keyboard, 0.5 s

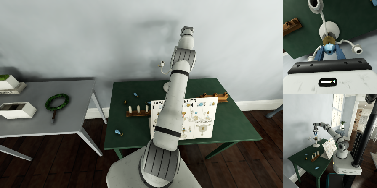R 297 520 811, 1 100 2, -97 0 24, 37. Base. Head -28 48. Camera 1576, 0 74 67, 100 0 0

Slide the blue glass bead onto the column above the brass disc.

> d8 r1 x4
